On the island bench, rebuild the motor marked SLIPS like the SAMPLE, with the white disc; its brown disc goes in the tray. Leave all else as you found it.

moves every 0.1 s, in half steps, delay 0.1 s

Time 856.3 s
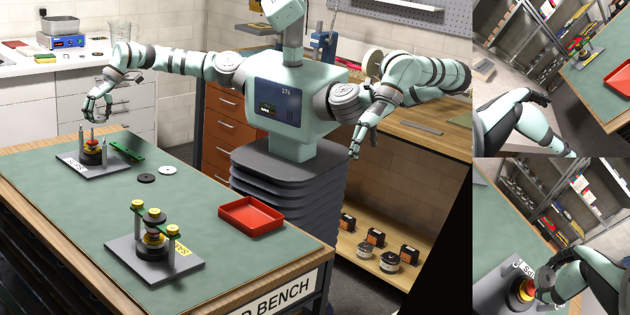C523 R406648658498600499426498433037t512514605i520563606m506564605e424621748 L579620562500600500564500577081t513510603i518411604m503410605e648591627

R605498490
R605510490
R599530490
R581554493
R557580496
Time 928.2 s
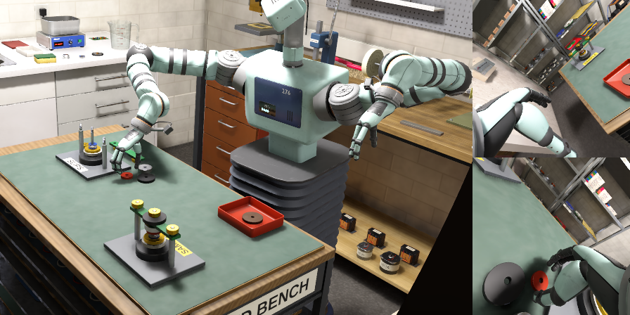C523 R428680642499600499426499432047t513509605i520569605m506569605e424618728 L579621562500600500564500577081t513510603i518411604m503410605e648591627

R499498502
hold
hold
R499508502
R499518502t500504500i500497500m500497500
R499520502t500506500i500495500m500495500e500506492
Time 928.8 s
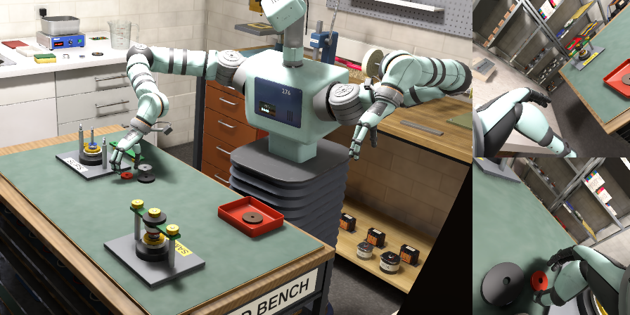C523 R428681642499600499426498432047t513509605i520569605m506569605e424618728 L579621562500600500564500577081t513510603i518411604m503410605e648591627

R500516500i500495500m500495500
Rt500501500i499500500m500499500
R501500502t500505499i499498500m500498499
Rt501509499i499496500m500496499
Rt501509499
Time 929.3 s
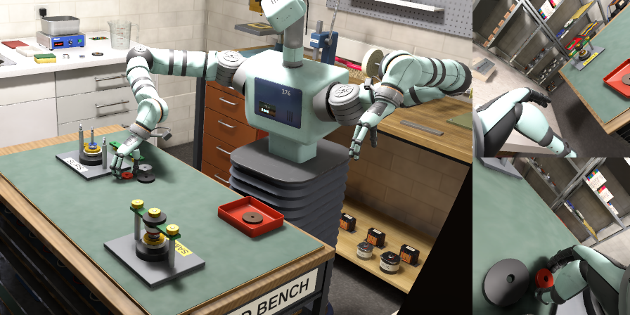C523 R427685641499600499426498432038t513514605i520566605m506565605e424620727 L579620562500600500564500577081t513510603i518411604m503410605e648591627

Rt500510498i500495499m500495499
Ri500496499m499495499
Rt500509498i500495499m499495499
hold
hold
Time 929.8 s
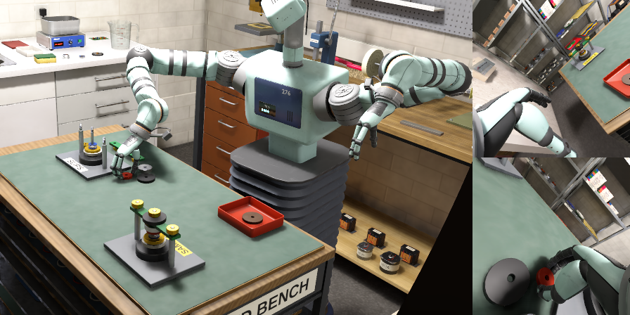C523 R427685641499600499426499432029t513519604i520561605m505561605e424620727 L579621562500600500564500577081t513510603i518411604m503410605e648591627

R499486502m500495499
R499470502
R501446502
R501424502
R499408504
